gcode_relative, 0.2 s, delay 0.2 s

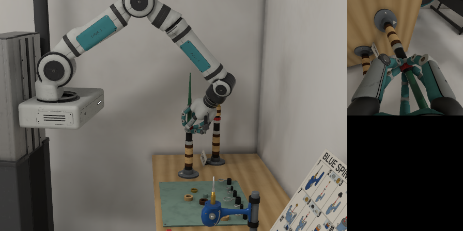R 503 222 196, -49 44 -75, -56 51 66, 26, tips 0 -19 145, 19 -7 146, 14 18 147, -13 17 146, -18 -6 145. Camera 629 -1504 681, -11 96 -25, 99 11 1

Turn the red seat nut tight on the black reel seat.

G91 G1 X-3.6 Y-0.2 Z0.5 A0.0 B0.0 C-19.9 S10.9
M100 (index) 0.8 1.4 0.7
M100 (middle) -0.7 2.1 1.2
M100 (ring) 0.9 -1.1 0.2
M100 (little) 0.6 -1.0 -0.6
